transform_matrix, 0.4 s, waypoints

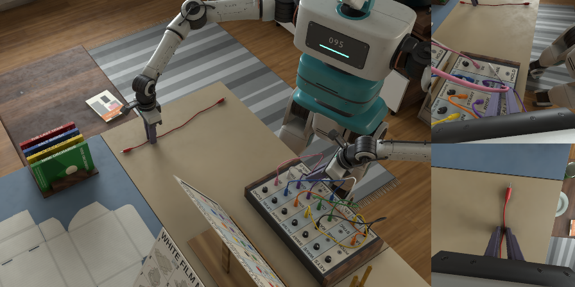R 520 -473 12, 0 0 -100, -36 -93 0, 17. L 362 104 77, 4 -51 -86, -100 -7 0, 11. Base. Camera 1320 452 1325, -53 -41 -75, -62 79 0
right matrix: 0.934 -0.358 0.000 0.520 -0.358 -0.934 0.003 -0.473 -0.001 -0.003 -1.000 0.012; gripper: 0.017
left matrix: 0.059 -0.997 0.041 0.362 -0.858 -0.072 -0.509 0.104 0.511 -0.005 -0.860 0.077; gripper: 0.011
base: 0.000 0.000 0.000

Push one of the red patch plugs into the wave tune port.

right matrix: 0.934 -0.357 0.002 0.521 -0.357 -0.934 0.003 -0.475 0.001 -0.003 -1.000 0.008; gripper: 0.000
left matrix: 0.060 -0.998 0.026 0.362 -0.863 -0.065 -0.501 0.104 0.502 0.008 -0.865 0.075; gripper: 0.000
